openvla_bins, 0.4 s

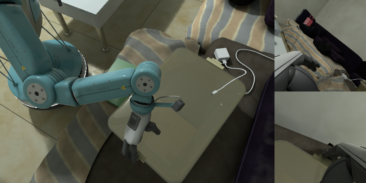R 27 153 557, 32 53 78, -66 72 -21, 91, tips 22 1 126, 23 110 123, 4 105 125. L -324 -453 889, 65 71 -25, -75 60 -27, 96, tips 15 12 123, 21 -106 124, 4 -106 125. Camera 714, -6 -44 -89

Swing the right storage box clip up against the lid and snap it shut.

128 128 128 128 128 128 189 129 131 127 127 126 128 128 126 127 128 128 128 128 128 128 255 128 128 128 128 128 128 128 128 128
